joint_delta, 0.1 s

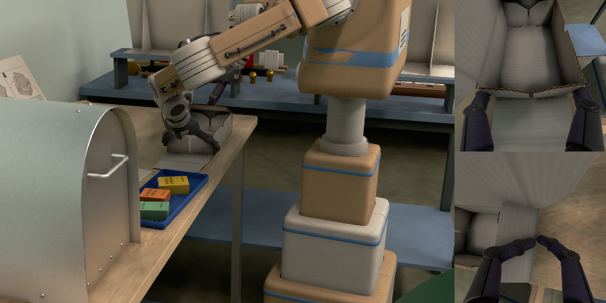R joints 93 20 -120 108 -43 -30 -110, 432 -105 79, 42 25 -87, 20 -96 -17, 1, tips 0 1 134, 0 19 147. L joints 61 37 -91 86 -34 8 137, 405 98 27, 9 -70 -71, -99 -12 -1, 126, tips 0 75 145, 0 -72 147. Torso joints 537. Base. Camera -249 1589 580, 32 -89 -33, -94 -35 2

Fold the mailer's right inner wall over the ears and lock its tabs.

R462403481462425369597533t500466514i500500500 L501492500494499503503489t500482505i500533506 B500500500
